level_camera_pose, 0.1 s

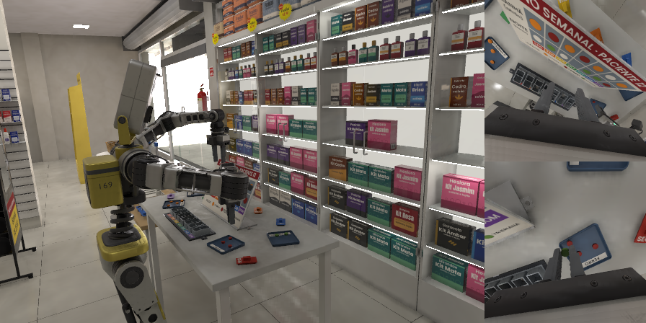R -71 508 1271, 1 100 -1, 36 -1 -93, 15. L -124 307 1538, 0 100 0, 76 0 -65, 40. Base. Camera 589, -1 20 98, 100 5 0
R482627568501600499536499407015 L469577635500600500576500435040 B500500500

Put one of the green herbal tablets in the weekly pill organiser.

R468627575500600500541500409013
